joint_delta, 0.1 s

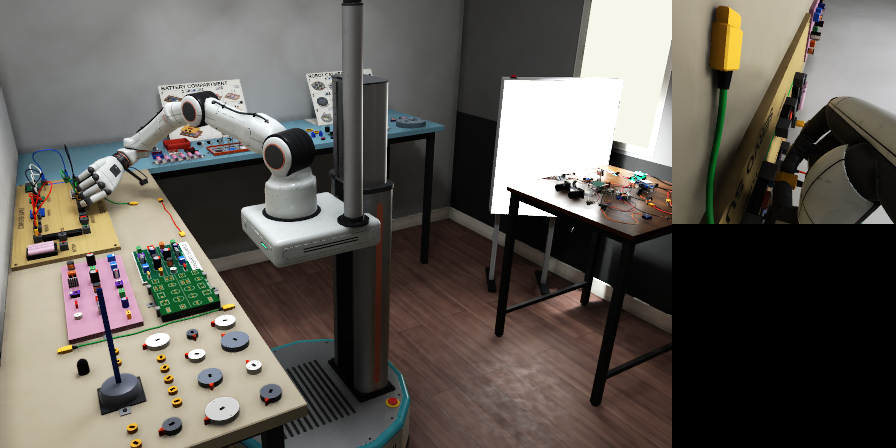R joints 63 70 51 -79 -105 22, 619 -522 890, 88 -7 -47, 10 99 5, 1, tips 25 51 154, 26 81 155, 9 64 89, -15 61 79, -31 59 72. Torso joints 529. Base. Camera 604 1379 1516, -41 -82 -39, -89 45 -2

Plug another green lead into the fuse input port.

R499506493502498503499t504516493i503483491m500500500r500500499l501500500 B500500500
